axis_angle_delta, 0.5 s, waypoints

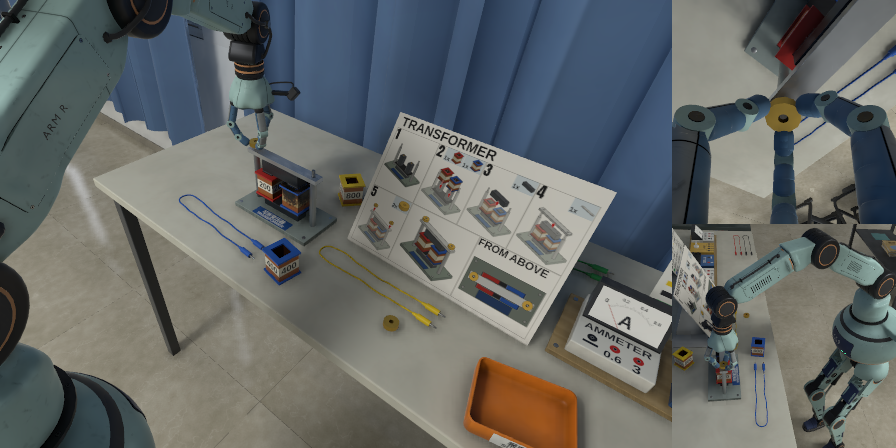R 631 62 967, 0 1 -100, -99 15 0, 25, tips 0 -21 146, 18 9 146, -17 10 146. Base. Camera -102 -390 1423, 73 24 -63, 36 -93 5

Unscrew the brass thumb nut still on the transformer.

position: 0.1 0.0 0.0; rotation: 0.00 0.01 -1.00 51.6; gripper: 4.3; thumb: 0.0 -0.8 0.0; index: 0.8 0.6 0.0; middle: -0.9 0.5 0.0
base: 0.0 0.0 0.0
